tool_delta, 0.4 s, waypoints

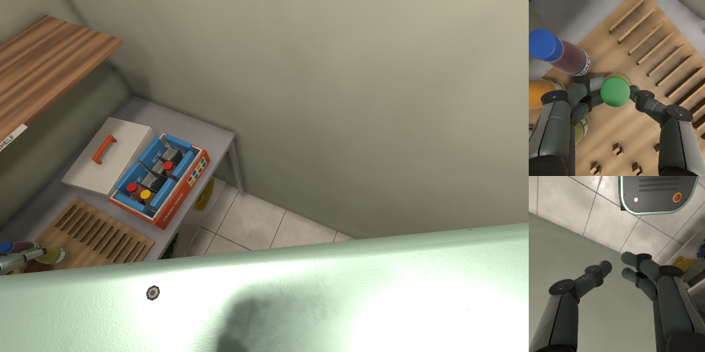R 225 832 93, -2 99 15, -99 0 -10, 12, tips 0 -15 146, 12 14 147, -12 14 147. L -740 766 99, -18 90 39, 94 4 33, 25, tips 0 21 144, 12 -21 146, -12 -21 146. Base. Camera 1668, 0 90 44, 100 0 0

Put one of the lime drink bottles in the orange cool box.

R500500500500500500501t500500500i500500500m500500500 L546516489506500499485t500469484i500526489m500525490 B500500500
